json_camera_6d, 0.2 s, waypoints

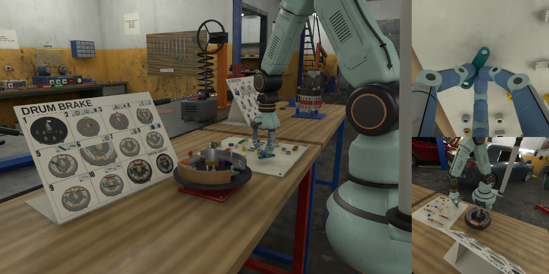R 214 54 1047, 1 97 25, -38 -23 90, 4, tips 0 -16 146, 6 3 146, -6 4 146. Base. Camera 355, -1 -97 -25
{"arm": {"position": [0.214, 0.054, 1.047], "rotation": [-0.926, 0.107, -0.361, -0.376, -0.228, 0.898], "gripper": 0.004, "thumb": [0.000, -0.016, 0.146], "index": [0.006, 0.003, 0.146], "middle": [-0.006, 0.004, 0.146]}, "base": [0.000, 0.000, 0.000]}

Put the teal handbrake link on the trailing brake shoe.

{"arm": {"position": [0.212, 0.048, 1.044], "rotation": [-0.923, 0.109, -0.369, -0.385, -0.227, 0.895], "gripper": 0.000, "thumb": [0.000, -0.004, 0.140], "index": [-0.010, -0.005, 0.136], "middle": [0.009, -0.005, 0.136]}, "base": [0.000, 0.000, 0.000]}
